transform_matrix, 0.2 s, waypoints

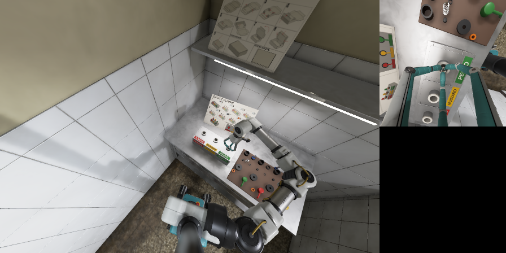R 526 -159 156, 0 0 -100, -85 53 0, 14, tips 0 -11 199, 12 8 200, -13 7 200. Base. Camera 49 13 1095, 51 17 -85, 31 -95 0
matrix: -0.530 -0.848 0.002 0.526 -0.848 0.530 0.003 -0.159 -0.003 0.000 -1.000 0.156; gripper: 0.014; thumb: 0.000 -0.011 0.199; index: 0.012 0.008 0.200; middle: -0.013 0.007 0.200
base: 0.000 0.000 0.000

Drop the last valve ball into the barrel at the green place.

matrix: -0.530 -0.848 0.001 0.526 -0.848 0.530 0.003 -0.159 -0.003 0.001 -1.000 0.162; gripper: 0.017; thumb: 0.000 -0.014 0.198; index: 0.014 0.009 0.199; middle: -0.015 0.008 0.199
